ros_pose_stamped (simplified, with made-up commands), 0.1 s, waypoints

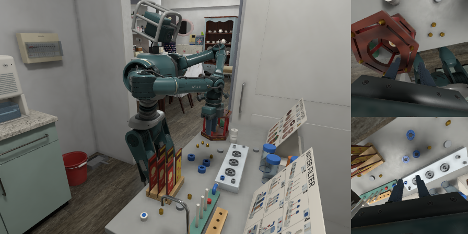R 430 -260 1042, 0 0 -100, 32 95 0, 33. L 342 93 1012, -17 12 -98, -56 -83 0, 48. Base. Camera 592 -1092 1436, -35 86 -37, 93 38 1
right_pose: {position: {x: 0.4299, y: -0.2600, z: 1.0422}, orientation: {x: 0.164, y: 0.987, z: 0.000, w: 0.001}}
right_gripper: {position: 0.0328}
left_pose: {position: {x: 0.3422, y: 0.0931, z: 1.0118}, orientation: {x: -0.951, y: 0.292, z: 0.099, w: 0.031}}
left_gripper: {position: 0.0476}
base: {forward: 0.0000, left: 0.0000, turn_left: 0.000}

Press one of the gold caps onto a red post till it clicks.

right_pose: {position: {x: 0.4298, y: -0.2601, z: 1.0411}, orientation: {x: 0.164, y: 0.987, z: 0.000, w: 0.002}}
right_gripper: {position: 0.0320}
left_pose: {position: {x: 0.3425, y: 0.0392, z: 1.0118}, orientation: {x: -0.951, y: 0.290, z: 0.100, w: 0.033}}
left_gripper: {position: 0.0330}
